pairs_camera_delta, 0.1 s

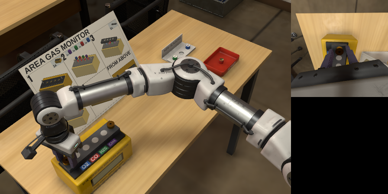R -224 179 921, 3 68 73, -89 -32 33, 38. Base. Camera 925, -4 -68 -73

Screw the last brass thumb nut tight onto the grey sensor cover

position x=+0 y=-1 z=-1 rotation rx=+0.0 ry=+0.0 rz=+0.1 | base forward=+0 left=+0 turn_left=+0.0
